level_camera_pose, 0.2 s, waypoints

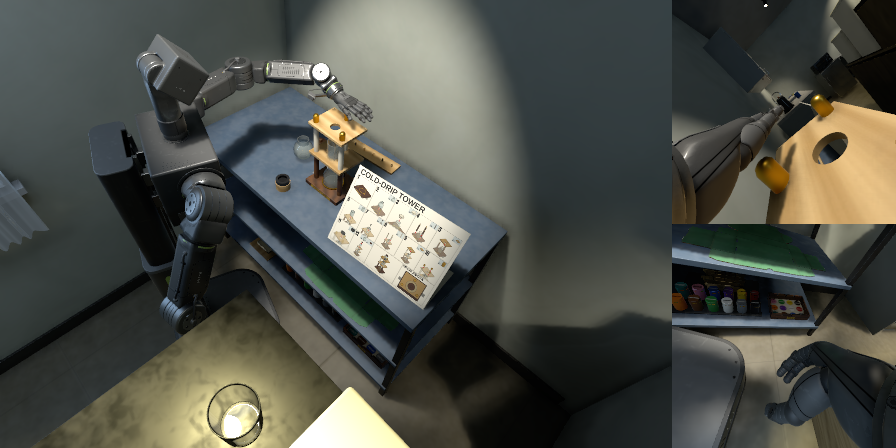R -262 1476 570, -32 91 25, 95 30 13, 34, tips 12 16 105, 20 63 105, 6 62 105, -8 34 55, -18 33 50. L 93 879 1158, 33 88 -34, -62 47 63, 25, tips 49 -86 62, 22 -120 82, 3 -128 85, -15 -121 81, -34 -103 71. Base. Camera 1952, 3 78 63, 100 -4 0
R434869393468591525595530513034t500500500i500500500m500500500r500500500l500500500 L523720540533588466438547563025t500500500i500500500m500500500r500500500l500500500 B500500500

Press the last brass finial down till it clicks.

Ri500499500 L523725540533588466438547563024t500499500i500499500l500500501
